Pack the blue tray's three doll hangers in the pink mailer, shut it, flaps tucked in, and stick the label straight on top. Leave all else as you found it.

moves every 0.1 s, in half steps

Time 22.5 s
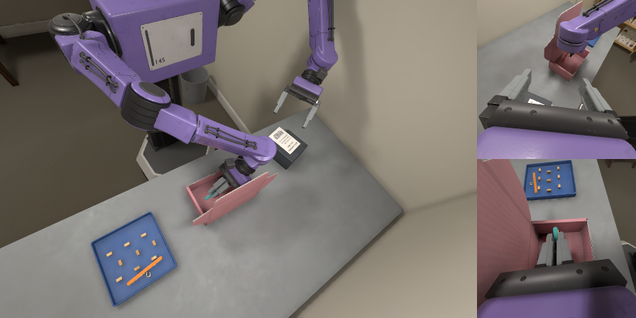C560 R505672312438566458439493579009e461602338 L563633365461556427412500547094e559553468

R500500500
hold
R502504501
R502532501
R500564500
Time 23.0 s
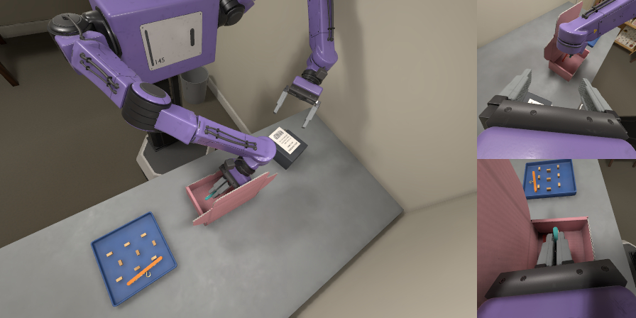C560 R505674312438566458439493579009e462603339 L563633365461556427412500547094e559553468

R500586500
R501590498
R503578500
R502562501
R500540500
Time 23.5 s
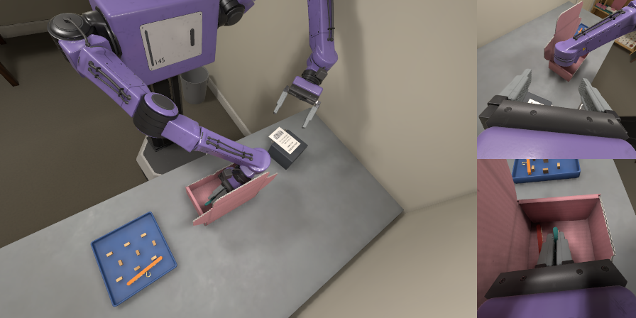C560 R505690312438566458439493579009e464615343 L563633365461556427412500547094e559553468

R500520500500500500511
hold
hold
hold
R499498502
R498474499500500500500
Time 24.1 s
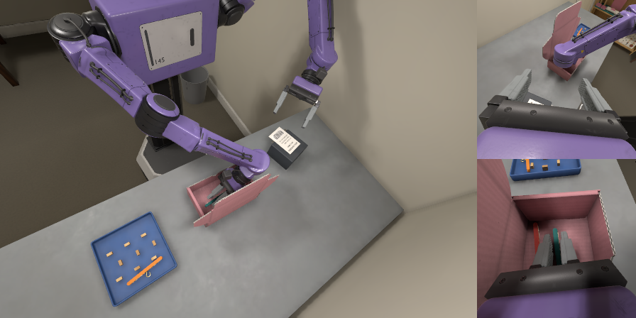C560 R505691312438566458439493579020e465617344 L563633365461556427412500547094e559553468

R497444497497500500500
R489410491491500498500
R475394483485498496500
R444410464487496494500
R413438445492496494503
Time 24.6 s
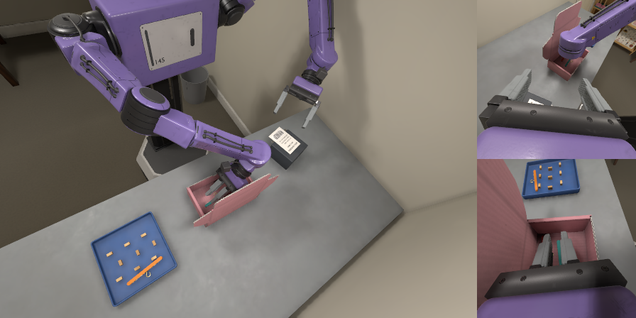C560 R502676310440565453438499578020e459604336 L563633365461556427412500547094e559553468

R389466430497494495500
R378480421501494493500
R375488419501492493500
R375490419501492493500
R381494416501494493500
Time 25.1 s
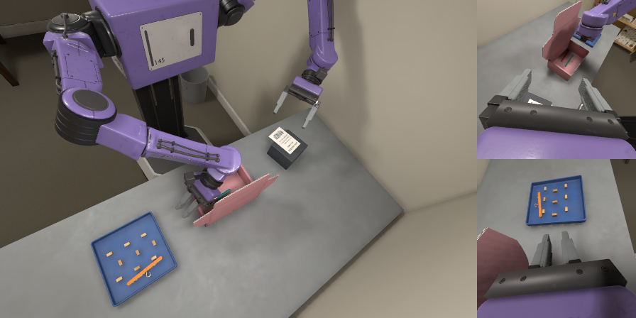C560 R480671294446567449434503575023e435596321 L563633364461556427412500547094e559553468

R387498413502494494503
R398504407504496493500
R410510398505498494500
R429518388507500495500
R446528379508502499500
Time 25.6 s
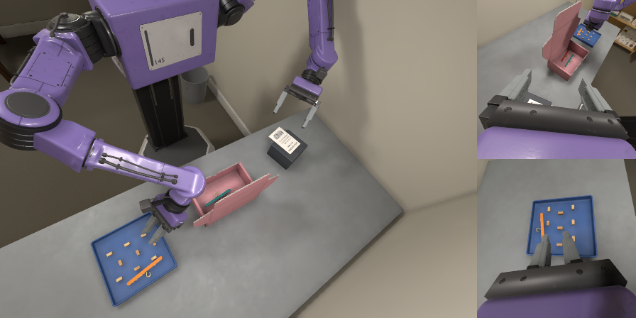C560 R462672277450570449432505573026e414596317 L563633365461556427412500547094e559553468

R466538371510504500500
R476542372510504500500
R487532405508502499500
R493518445
R499506479501500498500
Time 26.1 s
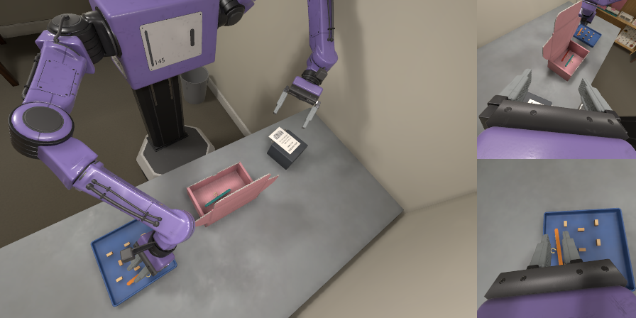C560 R455679254449574456434499575026e417603317 L563633364461556427412500547094e559553468

R501502496
hold
hold
hold
hold
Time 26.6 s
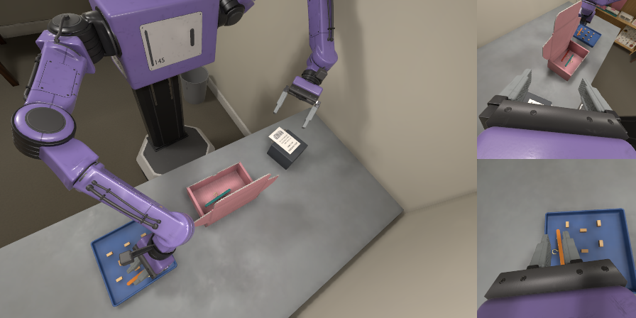C560 R455679253449574456434500575026e417604317 L563633364461556427412500547094e559553468

R488522490
R477544481
R471558476
R474558479
R481548485
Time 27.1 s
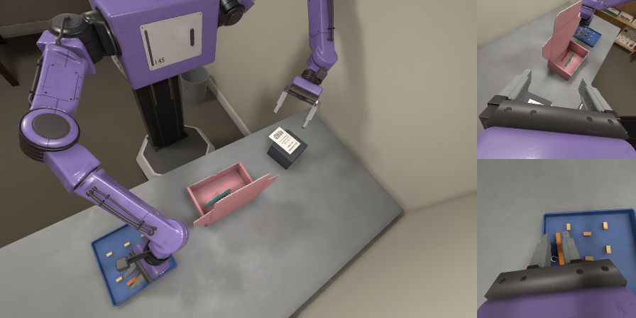C560 R451686250449574456434500575026e417608317 L563633364461556427412500547094e559553468

R486536491
R493524496
R497512497500502500474
hold
hold
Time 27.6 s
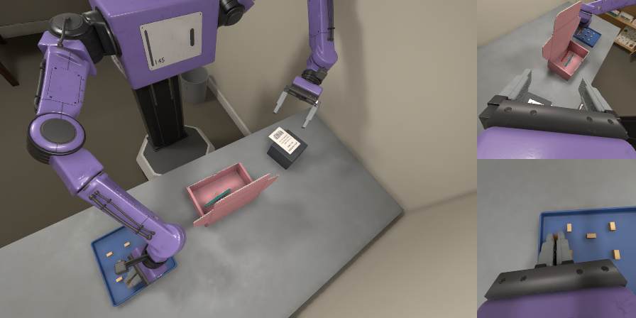C560 R450691249449574456434500576008e418612317 L563633365461556427412500547094e559553468

hold
R500496500
R500476500
R500452503
R500430518
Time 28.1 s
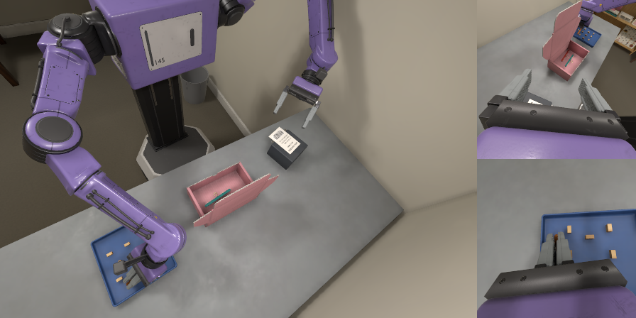C560 R450687249449574456435500576009e417610317 L563633364461556427412500547094e559553468

R500418541503500503500
R501426581506500505500
R505440617509500508500
R513456642512500510500
R525464650514502511500
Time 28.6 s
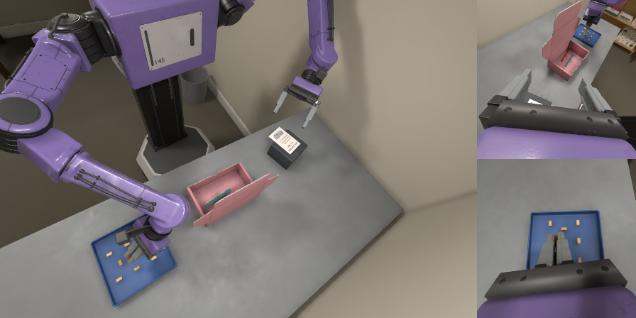C560 R451675264448574458434496575009e410598316 L563633365461556427412500547094e559553468

R545474645513502513500
R563480634513502513500
R585488624511502512500
R600494615512502510500
R616498608512502510500
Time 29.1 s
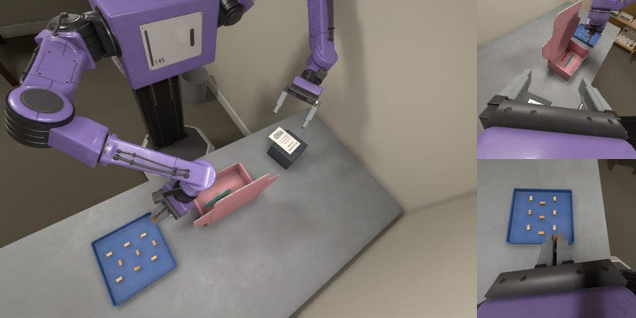C560 R466671292441573465435484575009e421593318 L563633365461556427412500547094e559553468

R627502601512500510500
R633504596511500509500
R639506592511500509500
R640506594511500509500
R634506589509500508500
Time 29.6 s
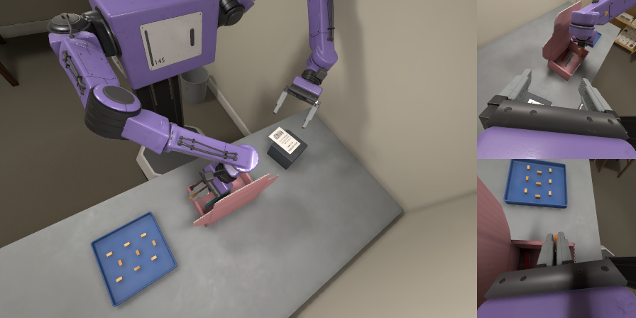C560 R489672309436571470437474574009e448597328 L563633364461556427412500547094e559553468

R599504565507500504500
hold
R520500514
hold
hold
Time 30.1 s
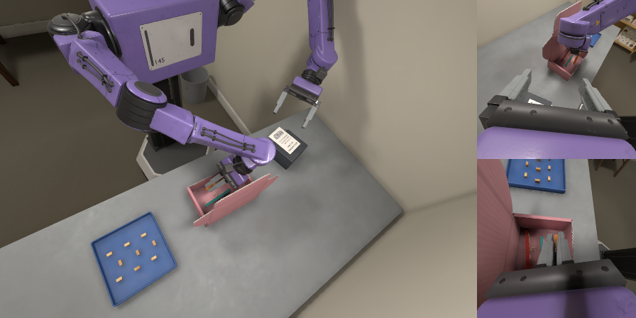C560 R502672318435571473438471573009e460601337 L563633364461556427412500547094e559553468

hold
R500532500
R500562500
R498586499
R500588497500498500500
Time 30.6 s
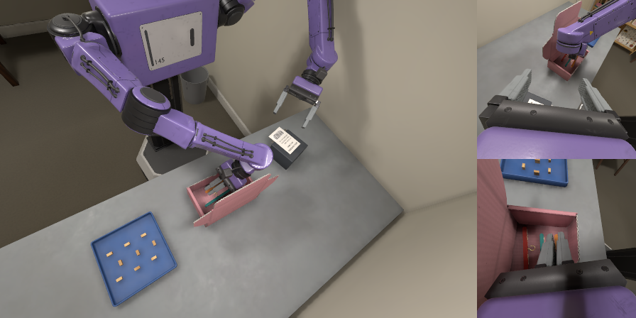C560 R502681317435571473438470573009e461606338 L563633365461556427412500547094e559553468

R500576500
R500558500
R500536500
R500518500500500500511
hold
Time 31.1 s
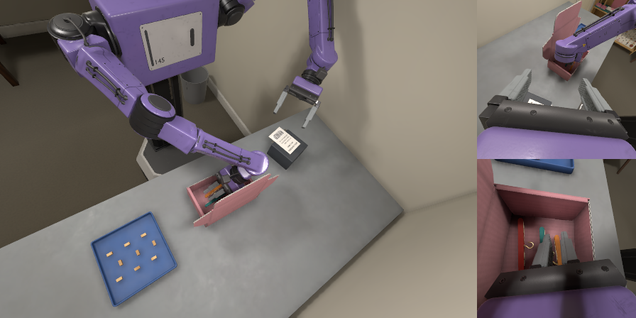C560 R502691317435571473438470572020e463614341 L563633365461556427412500547094e559553468

hold
hold
R499496502
R499468502
R497434500501500498500
R493402496506502489500
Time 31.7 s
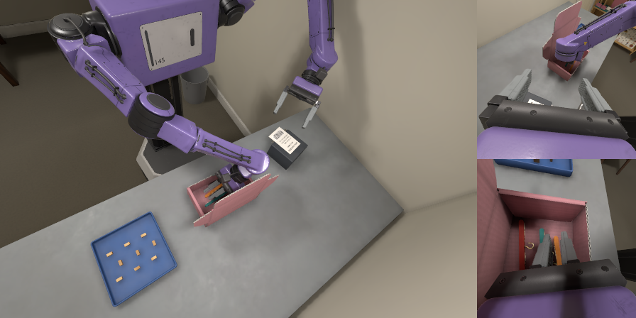C560 R502687317435571472438470572020e462612340 L563633364461556427412500547094e559553468

R481388495514504480503
R465396489526508462500
R450410485536512447500
R441422480544516433500
R438424478547518427504
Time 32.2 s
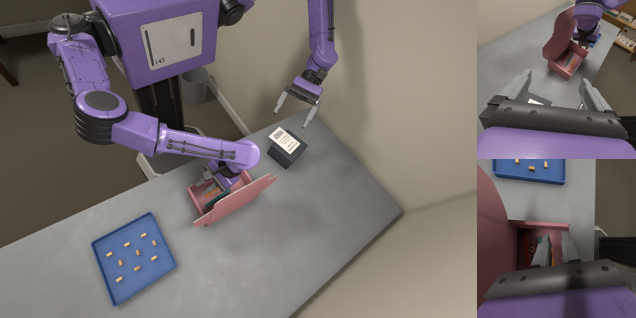C560 R495668315454588489434475571023e439598323 L563633365461556427412500547094e559553468

R441426478546518424500
R445426476546518424500e300542473
R457430473548518425500
R468434469549518424503 L499502494500500500487
R482440465549518424500 L497512469503510497500
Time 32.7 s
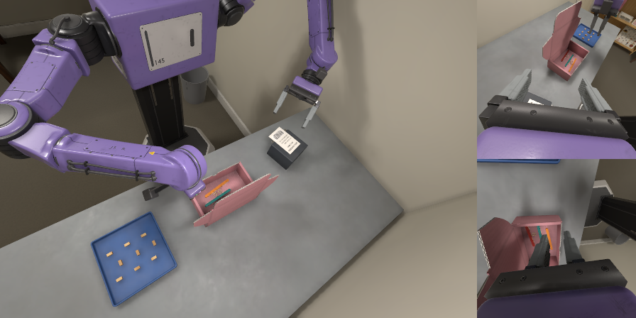C560 R486654311504597523432486572030e402605317 L563633365461556427412500547089e559553468

R495444462549518424500 L494524441507522495480
R509448458549518424500 L493534417509532492500
R522452454549518424500 L492538406510536490487
R533456450549518424500 L489540403510538490500
R545458449548518423500 L489538403510538490487
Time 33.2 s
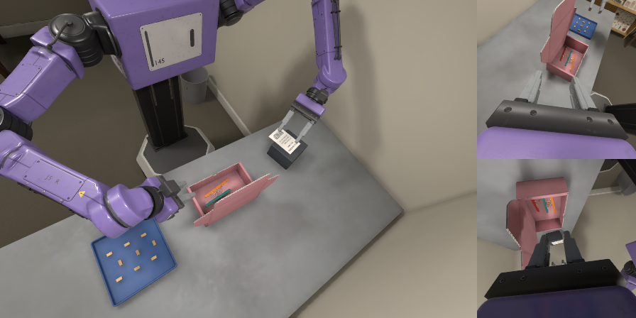C560 R488644303552570549436495577030e387613320 L562639350451562439422501563056e561558448

R551462446548520423500 L489538406510538490500
R557464443549520421500 L490540404509538489487
R556466440550520422500 L490540404509538489500
R552468439547518427500e559578510 L489538409508536491500
R537478455534514445500e549562509 L492528434505526494500
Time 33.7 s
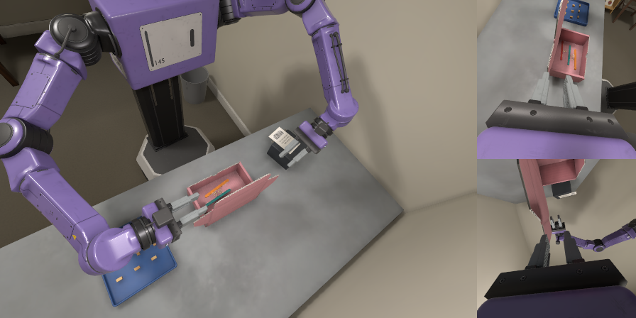C560 R498636293582517555444500583030e393625321 L560646331441569458442500581030e558573422

L495516462503514497500
R508496491
hold
hold
L500500500
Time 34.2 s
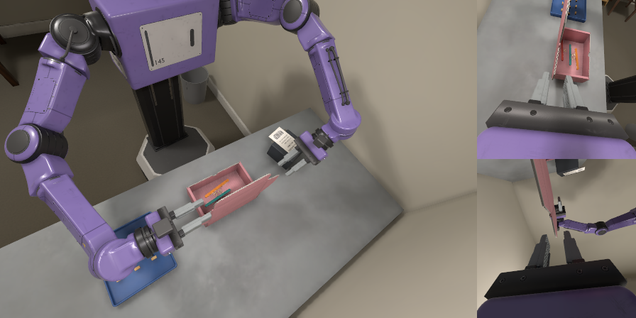C560 R500635290585501553447500585030e397630322 L559648326440570462447500585030e557579417

R501500498
hold
hold
R502496501
R502498501
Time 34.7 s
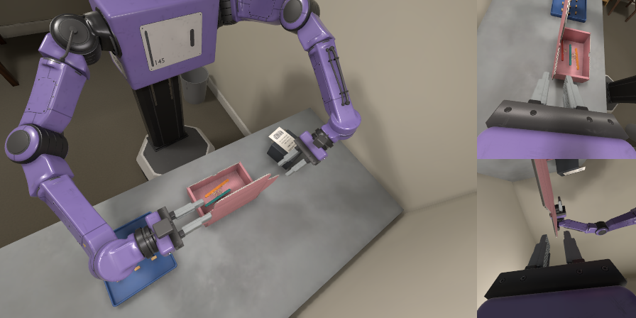C560 R501635289585501553447500585030e397630322 L559648326440570462447500585030e557579417

hold
hold
hold
R518500512 L485518490
R539502524 L468538479
R557502534 L453556469
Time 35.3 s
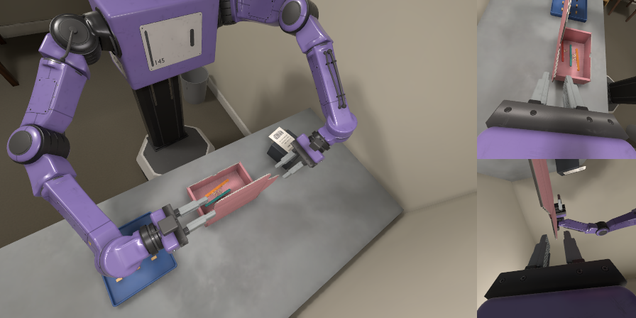C560 R503635291585501553447500585030e398630322 L557650325440571462447500585030e556580416

R559502535 L453560466
R544500525500502500500 L465544477
R524500515500502500470 L480524486500502500470
hold
hold
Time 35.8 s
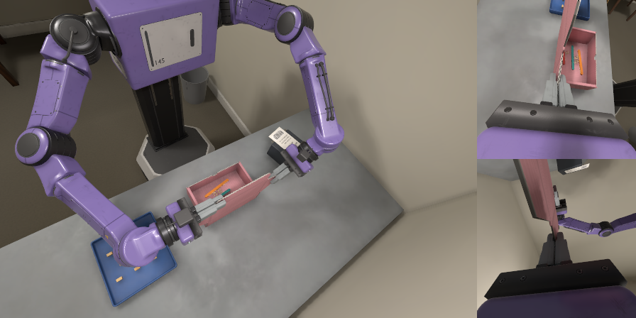C560 R511635295585501552448500585005e401632322 L551658321440571463448500585006e554585411

hold
R500500503497500497500
R496502512476500485500
R491504521453498472500
R487508525435498460500e472502506
R486512527424498454500e471506507
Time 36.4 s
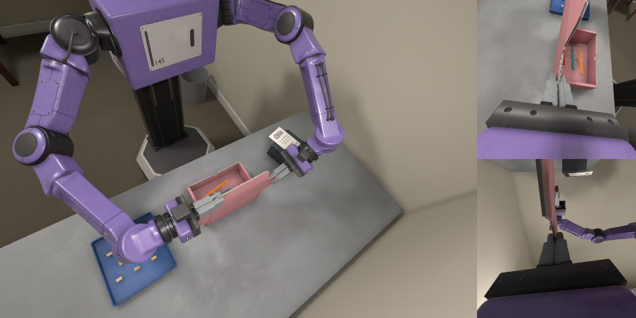C560 R509635297585501552449522583005e398633323 L551658321440571463448500585006e554585411

R486516527421498451500
R487520525420498450500 L498500499
R488524524421498451500e477506509
R489528522420498453500e481508510
R489532520420498453500e485510509
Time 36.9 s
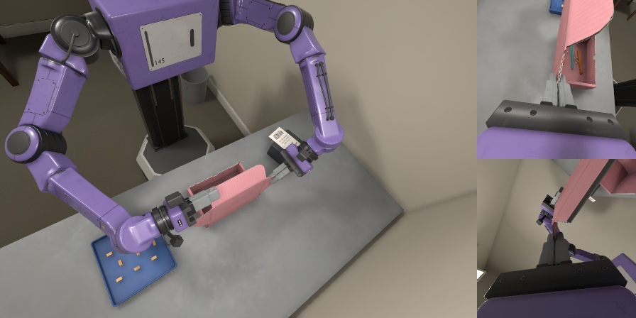C560 R507638302585500552463571560005e393634325 L551658321440571463448501585006e554585411

R492536516420498453500e489508507
R494538513420498453500e493508505
R497540510420498453500e499514507
R499540504420498453500e504518508
R502542501420498453500e506512505
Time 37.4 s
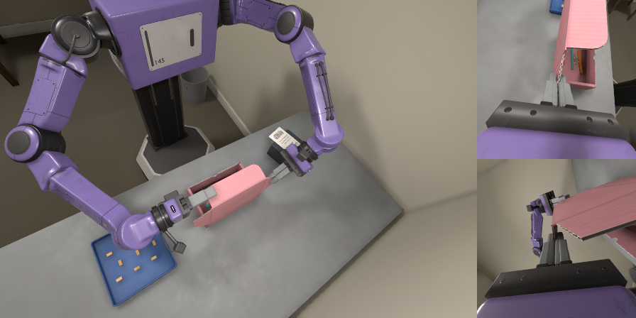C560 R505644304585500552496600507005e392636326 L551658321440571463448501585006e554585411

R504540498421500454500e510512503
R505540494421500454500
R508540491421500454500e520512501
R510538488421498454500e524508499
R513536484420498453500e530508498
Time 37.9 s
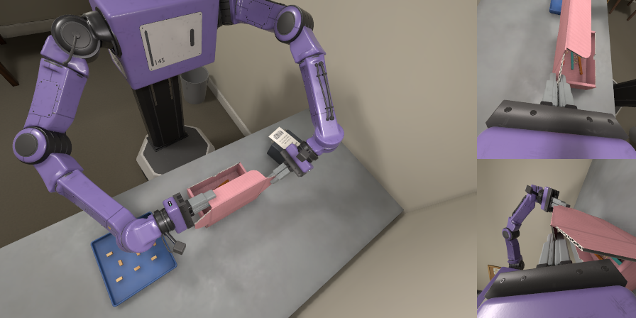C560 R506650303585500552527585455005e394638327 L551658321440571463448500585006e554585411

R512534482426498455500
R511526486444500467500
R506518492473500486500
R499506504514500511500
R494494513549500532500
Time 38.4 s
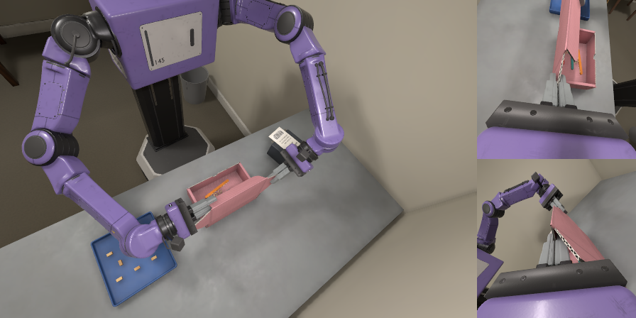C560 R507653301585500552541561432005e398640326 L551658321440571463448500585006e554585411

R492484516576500546500
R490478518586500552500
R493472518591498556500
R493472515588498554517
R497478510565498540500
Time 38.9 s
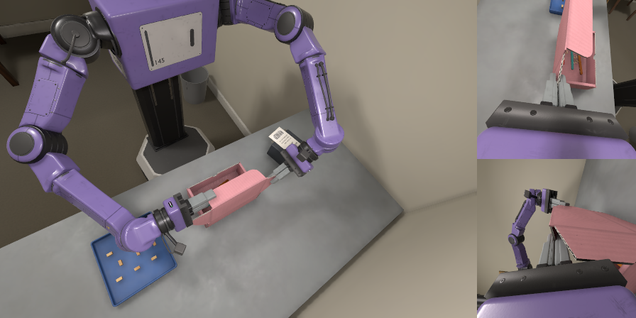C560 R505648304585501552514596476010e392635325 L551658321440570463448500585006e554585411

hold
hold
R496496499506500502500
R468496482505500504500
R441492465503498505500
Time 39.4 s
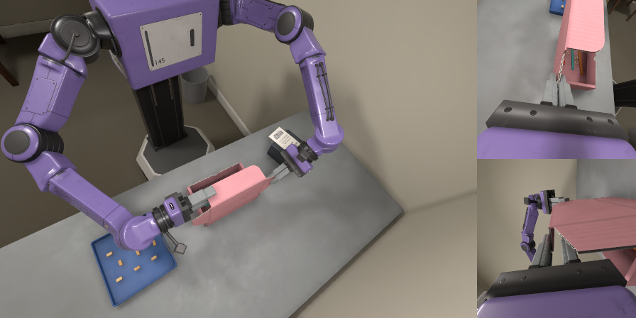C560 R504646304585501553504600493022e391634325 L551658321439570463448500585006e554585411

R427486453481492498503
R430480453455486486505
R442476458429480476500
R449476461413476470503
R459482464406472470500
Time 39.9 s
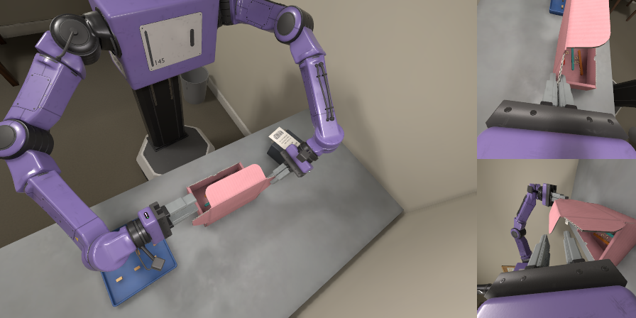C560 R492643295581510558514592464030e389628323 L551658321439570463448500585006e554585411

R467490465402470474500
R479500465401468482500
R489510466401466489500
R501520467400466496500
R508526468401466502500
